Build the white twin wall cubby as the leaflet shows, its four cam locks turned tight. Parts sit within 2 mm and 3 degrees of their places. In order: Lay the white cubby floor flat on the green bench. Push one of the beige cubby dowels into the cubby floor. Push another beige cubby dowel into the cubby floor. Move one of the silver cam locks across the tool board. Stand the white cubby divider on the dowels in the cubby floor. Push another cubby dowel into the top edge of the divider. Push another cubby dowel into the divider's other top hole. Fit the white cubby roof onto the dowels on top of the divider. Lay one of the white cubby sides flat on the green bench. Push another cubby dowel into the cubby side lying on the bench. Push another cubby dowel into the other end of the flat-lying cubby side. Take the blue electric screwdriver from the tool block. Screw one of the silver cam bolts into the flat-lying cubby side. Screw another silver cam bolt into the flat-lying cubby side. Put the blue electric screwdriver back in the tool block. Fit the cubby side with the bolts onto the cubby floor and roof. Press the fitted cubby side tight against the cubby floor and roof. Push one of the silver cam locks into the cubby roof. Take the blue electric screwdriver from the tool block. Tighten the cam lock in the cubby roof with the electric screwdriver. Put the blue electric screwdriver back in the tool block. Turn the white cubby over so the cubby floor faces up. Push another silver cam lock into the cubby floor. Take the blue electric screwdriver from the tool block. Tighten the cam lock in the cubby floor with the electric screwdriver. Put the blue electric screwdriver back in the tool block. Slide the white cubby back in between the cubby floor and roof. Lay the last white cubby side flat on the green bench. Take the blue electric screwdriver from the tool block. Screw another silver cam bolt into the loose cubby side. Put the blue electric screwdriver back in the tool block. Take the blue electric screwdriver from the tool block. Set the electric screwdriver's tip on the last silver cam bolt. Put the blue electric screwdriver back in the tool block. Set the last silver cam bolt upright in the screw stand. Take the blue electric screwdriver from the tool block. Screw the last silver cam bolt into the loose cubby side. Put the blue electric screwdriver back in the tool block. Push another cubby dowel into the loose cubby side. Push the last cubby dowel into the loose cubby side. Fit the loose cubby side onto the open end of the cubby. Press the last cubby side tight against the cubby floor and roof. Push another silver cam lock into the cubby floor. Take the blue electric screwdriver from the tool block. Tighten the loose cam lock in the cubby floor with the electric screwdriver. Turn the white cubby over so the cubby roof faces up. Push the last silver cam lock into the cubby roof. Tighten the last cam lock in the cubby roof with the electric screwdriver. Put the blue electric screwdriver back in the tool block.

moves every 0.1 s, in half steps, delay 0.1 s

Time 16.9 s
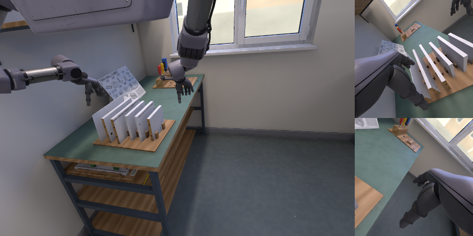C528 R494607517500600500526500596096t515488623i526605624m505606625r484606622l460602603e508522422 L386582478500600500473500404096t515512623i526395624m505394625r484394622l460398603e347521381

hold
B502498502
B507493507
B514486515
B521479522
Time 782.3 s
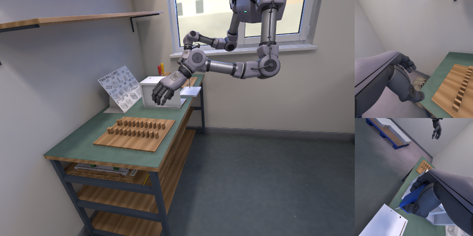C528 R513595628498600501477501403035t515520624i522569625m505570625r487567622l468564610e595561652 L473580452458590514572524565065t515494624i524413625m505413625r486414622l464413609e591562467

hold
hold
hold
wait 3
R496506498500508500500
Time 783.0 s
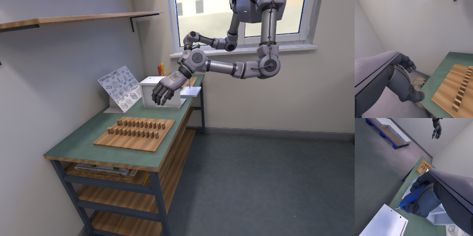C528 R512595628498600501477501403035t515520624i522569625m505570625r487567622l468564610e595561652 L473580452458590514572524565065t515494624i524413625m505413625r486414622l464413609e591562467

R495512496500514500500
R495514496500516500500
R495512496500514500500
R496508498500510500500
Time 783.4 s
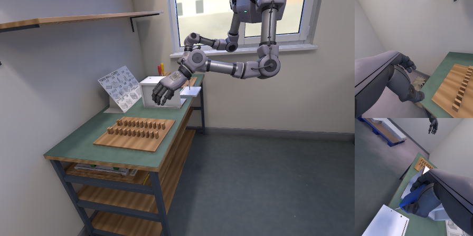C528 R511598627499600501466501406035t515520624i522569625m505570625r487567622l468564610e596562649 L473580452458590514572524565065t515494624i524413625m505413625r486414622l464413609e591562467

R498504499501506503500
hold
R500500500500502500500
R498498499
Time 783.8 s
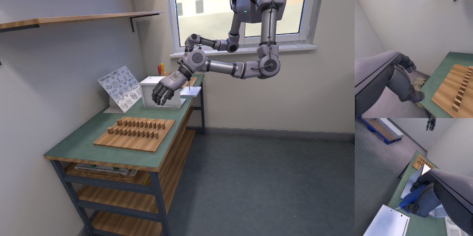C528 R511599627498600501463501407035t515520624i522569625m505570625r487567622l468564610e597563648 L473580452458590514572524565065t515494624i524413625m505413625r486414622l464413609e591562467

hold
hold
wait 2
R504498502
R506498502
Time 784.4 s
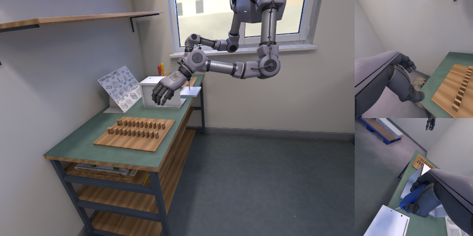C528 R511599627498600501463501407035t515520624i522569625m505570625r487567622l468564610e598563648 L473580452458590514572524565065t515494624i524413625m505413625r486414622l464413609e591562467

hold
hold
hold
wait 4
R498498506
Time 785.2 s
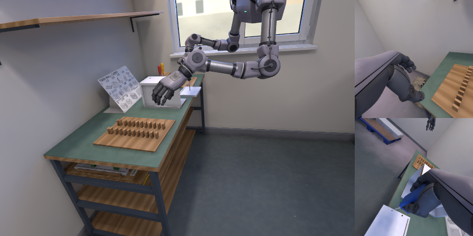C528 R512599627498600501463501407035t515520624i522569625m505570625r487567622l468564610e598562649 L473580452458590514572524565065t515494624i524413625m505413625r486414622l464413609e591562467

R497498507
R495498507
hold
R500498500
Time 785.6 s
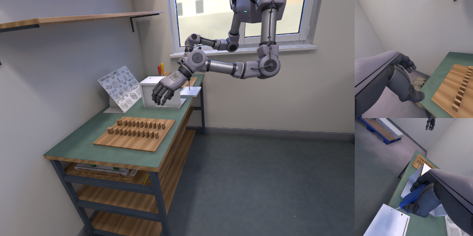C528 R511599629498600501463500407035t515520624i522569625m505570625r487567622l468564610e598562650 L473580452458590514572524565065t515494624i524413625m505413625r486414622l464413609e591562467

hold
hold
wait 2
R500498496
R500498494
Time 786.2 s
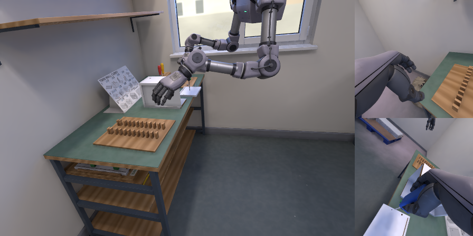C528 R511599628498600501463501407035t515520624i522569625m505570625r487567622l468564610e598562649 L473580453458590514572524565065t515494624i524413625m505413625r486414622l464413609e591562467

R500498494
R501498498
hold
hold
hold
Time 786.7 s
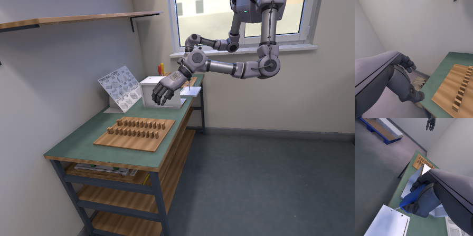C528 R512599627498600501463501407035t515520624i522569625m505570625r487567622l468564610e598563649 L473580452458590514572524565065t515494624i524413625m505413625r486414622l464413609e591562467

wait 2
R501498498
hold
R502498496
hold
R500500496
hold
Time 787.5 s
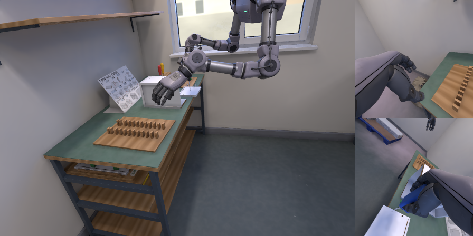C528 R512599627498600501463501407035t515520624i522569625m505570625r487567622l468564610e598563648 L473580452458590514572524565065t515494624i524413625m505413625r486414622l464413609e591562467

R501502498
R500502500
R500504500
R499504502
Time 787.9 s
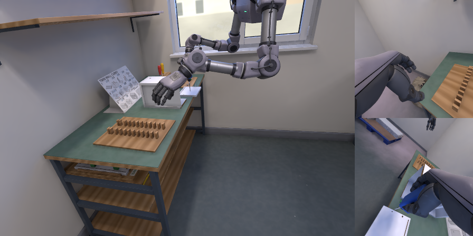C528 R512600626498600501463501407035t515520624i522569625m505570625r487567622l468564610e598563647 L473580452458590514572524565065t515494624i524413625m505413625r486414622l464413609e591562467

hold
hold
hold
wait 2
R500492500
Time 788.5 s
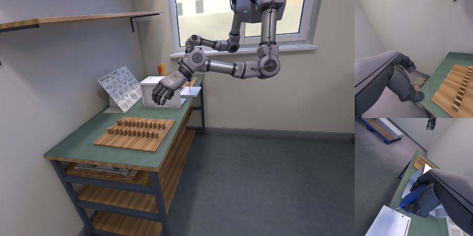C528 R512600627498600501463501407035t515520624i522569625m505570625r487567622l468564610e598563647 L473580452458590514572524565065t515494624i524413625m505413625r486414622l464413609e591562467

R500486500
hold
R498494499
hold
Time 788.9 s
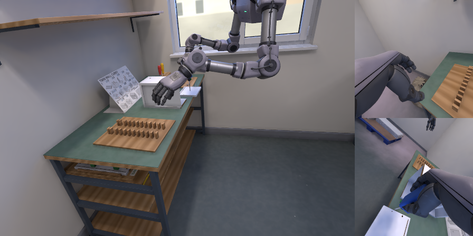C528 R512599627498600501463501407035t515520624i522569625m505570625r487567622l468564610e598563648 L473580452458590514572524565065t515494624i524413625m505413625r486414622l464413609e591562467

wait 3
R500498500
hold
hold
R498498504
R495498507
R495498507
